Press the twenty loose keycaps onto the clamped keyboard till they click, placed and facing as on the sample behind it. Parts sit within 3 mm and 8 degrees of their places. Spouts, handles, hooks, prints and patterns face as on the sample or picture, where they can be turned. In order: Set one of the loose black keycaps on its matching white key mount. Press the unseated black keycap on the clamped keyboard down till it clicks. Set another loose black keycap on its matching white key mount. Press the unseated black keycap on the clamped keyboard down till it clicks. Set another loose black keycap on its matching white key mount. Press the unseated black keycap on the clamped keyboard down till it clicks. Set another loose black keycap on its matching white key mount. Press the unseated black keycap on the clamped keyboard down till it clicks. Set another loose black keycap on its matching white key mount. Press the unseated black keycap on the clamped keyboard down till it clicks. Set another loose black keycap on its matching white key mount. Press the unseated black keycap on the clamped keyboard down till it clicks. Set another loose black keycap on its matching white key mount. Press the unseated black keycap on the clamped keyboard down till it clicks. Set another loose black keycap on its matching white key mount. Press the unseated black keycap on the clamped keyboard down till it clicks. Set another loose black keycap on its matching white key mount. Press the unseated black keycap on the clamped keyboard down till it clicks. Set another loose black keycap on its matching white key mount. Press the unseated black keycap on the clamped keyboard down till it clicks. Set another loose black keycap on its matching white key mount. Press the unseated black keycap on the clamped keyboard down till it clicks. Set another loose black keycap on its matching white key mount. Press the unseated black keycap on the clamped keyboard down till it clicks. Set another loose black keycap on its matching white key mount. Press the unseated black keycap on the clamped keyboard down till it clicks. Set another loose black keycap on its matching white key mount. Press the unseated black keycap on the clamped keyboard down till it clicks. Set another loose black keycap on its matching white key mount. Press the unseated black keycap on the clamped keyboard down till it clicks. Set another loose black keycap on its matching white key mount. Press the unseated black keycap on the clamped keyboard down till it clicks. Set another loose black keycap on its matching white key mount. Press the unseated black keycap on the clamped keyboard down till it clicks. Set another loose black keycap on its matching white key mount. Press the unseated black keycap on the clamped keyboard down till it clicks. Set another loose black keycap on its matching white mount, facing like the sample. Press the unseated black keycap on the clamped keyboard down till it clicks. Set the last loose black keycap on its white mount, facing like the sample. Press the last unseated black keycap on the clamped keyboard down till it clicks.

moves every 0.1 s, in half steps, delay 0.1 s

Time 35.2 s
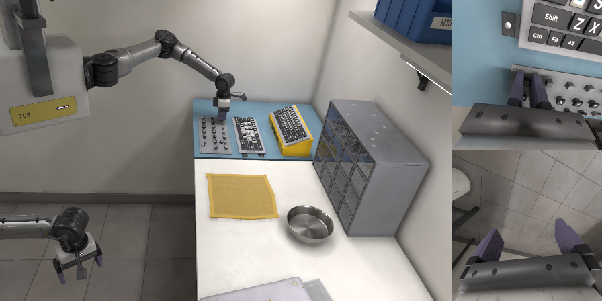C534 R418724418500600500421500439094e337685426 L517703628500600500508500400015e445629653

L500486500
L510480495
L530480484
L557486471
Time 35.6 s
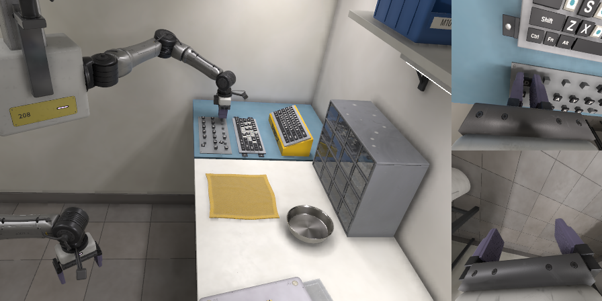C534 R418724418500600500421500439094e337685426 L521699625500600500508500400015e447628652

L577492461
L588496454
L589502454
L577508461
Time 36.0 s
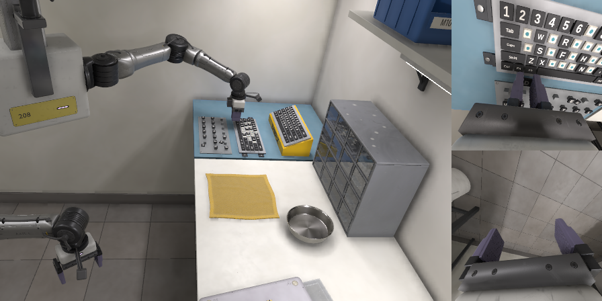C534 R418724418500600500421500439094e337685426 L538699617500600500508500400015e463630641

L559514472
L534518483
L512520493
L502516501
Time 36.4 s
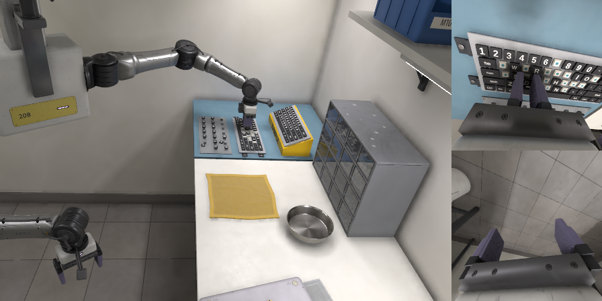C534 R418724418500600500421500439094e337685426 L547702613500600500508500400015e471632633

L499510502
hold
hold
L500502500500500500510
L500502500500500500509
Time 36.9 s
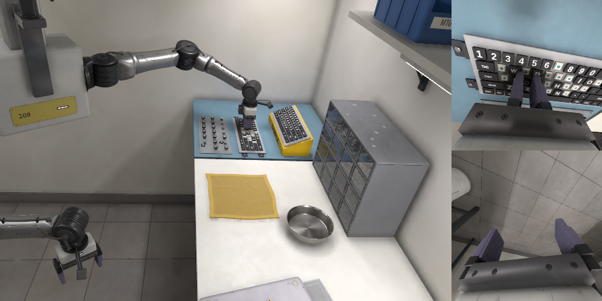C534 R418724418500600500421500439094e337684426 L547703613500600500508500400015e471632632

hold
hold
hold
hold
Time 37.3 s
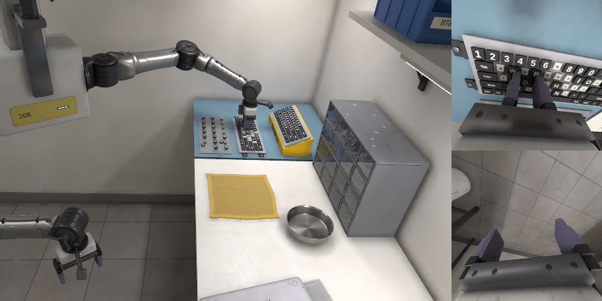C534 R418724418500600500421500439094e337685426 L547703613500600500508500400024e471632632

L499498498498500499500
L500490492492500500500
L501488484492500500500
L501496477
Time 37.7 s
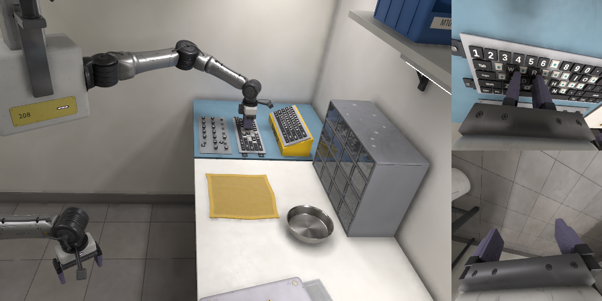C534 R418724418500600500421500439094e337685426 L547702611500600496508496400024e471632633

L501506477498500499500
L500512487
L501518498
L499528502
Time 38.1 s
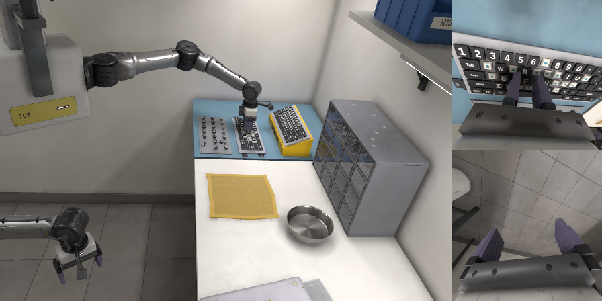C534 R418724419500600500421500439094e337684426 L547703608500600495509495401023e472632632

L497534501
L497534501
hold
hold
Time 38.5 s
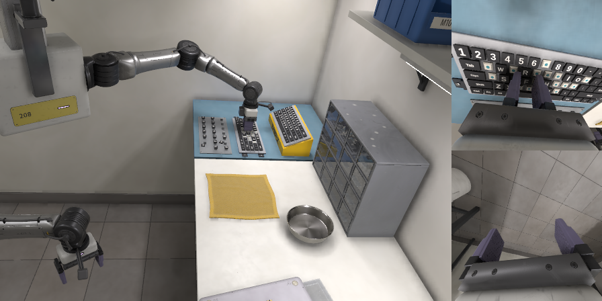C534 R418724419500600500421500439094e337684426 L547703608499600496509496400023e472632631

hold
L498512501503502497500
L496494501507502498500
L479482487
L463474470501500498500
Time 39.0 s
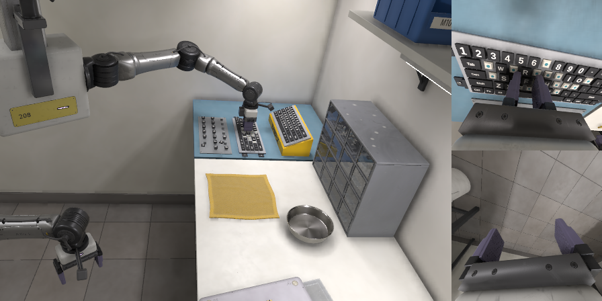C534 R418724418500600500421500439094e337685426 L546702607499600500509500400024e471632632

Re499498502 L444480451e470496530
L428492436e470500529
L421502430
L423506432
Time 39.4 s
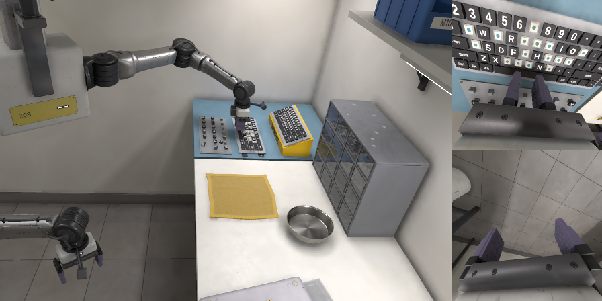C534 R418724418500600500421500439094e337684427 L531699594500600500509500400024e466631638

L439510448
L459514464
L481516481
L494516494
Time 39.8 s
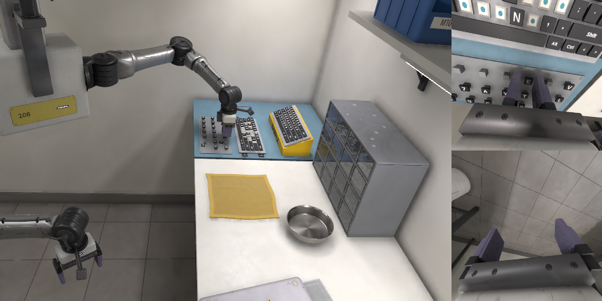C534 R418724418500600500421500439094e337684427 L521701586500600500509500400024e465630639

L500510500
L500506500
hold
hold
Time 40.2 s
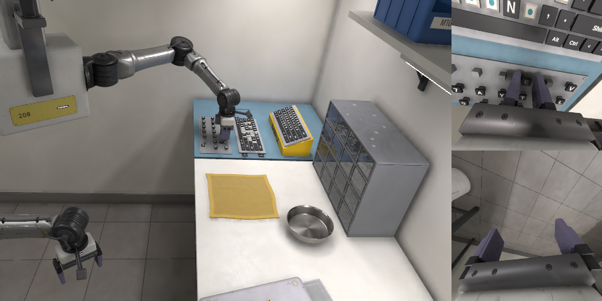C534 R418724418500600500421500439094e337684427 L521703586500600500509500400024e465630639

hold
L500500500500500500476
hold
hold
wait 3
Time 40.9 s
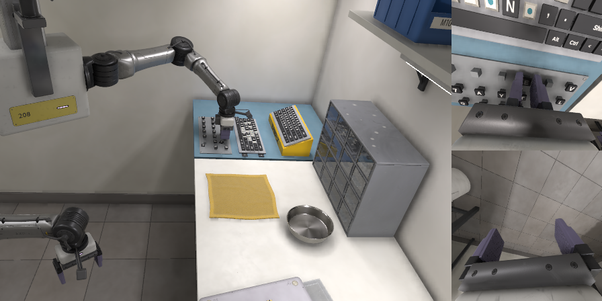C534 R418724418500600500421500439094e337684427 L521703586500600500509500400015e465630639

L500494500
L500486500
L510480509
L524482524
